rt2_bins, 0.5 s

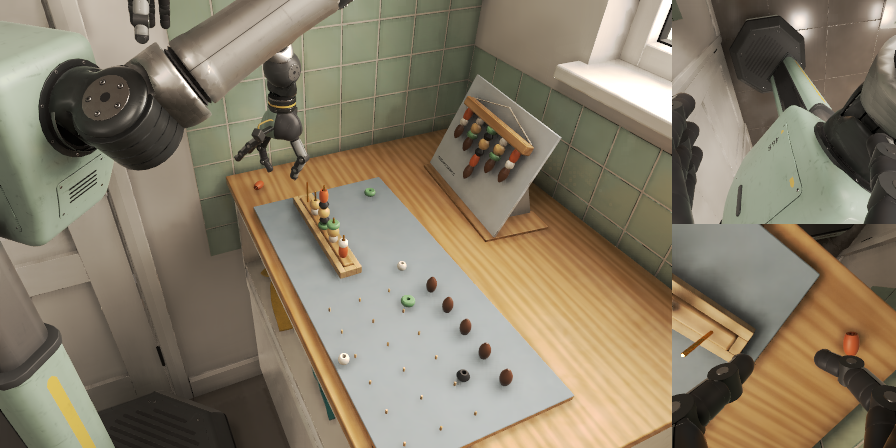R 477 -249 93, -8 3 -100, 10 100 2, 47, tips 0 -33 145, 23 102 129, 0 31 146, -23 102 129. L 226 -169 481, -22 3 -98, -82 -55 16, 126, tips 0 76 145, 23 -74 147, 0 -74 147, -23 -74 147. Camera -411 -705 728, 73 27 -63, 35 -94 1

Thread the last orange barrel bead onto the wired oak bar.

0 134 147 118 130 144 58 161 128 128 128 128 128 128 128 128 128 128 128 128 128 128 128 128 128 128 0 128 128 128 128 128 128 128 128 128 128 128 128
